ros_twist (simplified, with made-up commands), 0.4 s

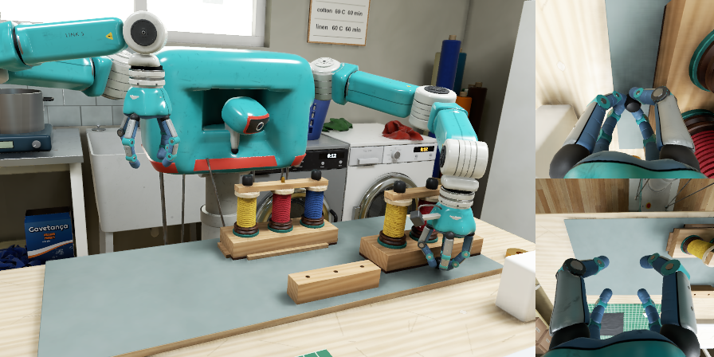R 340 -250 227, -1 -1 -100, 70 71 -1, 60, tips 0 -37 123, 36 0 123, 0 37 123, -36 0 123. L 563 274 39, 0 0 -100, -71 -70 0, 10, tips 0 18 122, 4 0 122, 0 -6 121, -21 0 123. Base. Camera 1123 -358 422, -88 39 -28, 39 92 5

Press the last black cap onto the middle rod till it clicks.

right_twist: {linear: {x: 0.000, y: 0.000, z: 0.000}, angular: {x: 0.00, y: 0.00, z: 0.00}}
right_gripper: {position: 0.060}
right_thumb: {thumb_x: 0.000, thumb_y: 0.000, thumb_z: 0.000}
right_index: {index_x: 0.000, index_y: 0.000, index_z: 0.000}
right_middle: {middle_x: 0.000, middle_y: 0.000, middle_z: 0.000}
right_ring: {ring_x: 0.000, ring_y: 0.000, ring_z: 0.000}
left_twist: {linear: {x: -0.002, y: 0.000, z: 0.174}, angular: {x: 0.00, y: 0.00, z: 0.00}}
left_gripper: {position: 0.000}
left_thumb: {thumb_x: 0.000, thumb_y: 0.000, thumb_z: 0.000}
left_index: {index_x: 0.000, index_y: 0.000, index_z: 0.000}
left_middle: {middle_x: 0.000, middle_y: 0.000, middle_z: 0.000}
left_ring: {ring_x: 0.000, ring_y: 0.000, ring_z: 0.000}
cmd_vel: {linear: {x: 0.000, y: 0.000}, angular: {z: 0.000}}
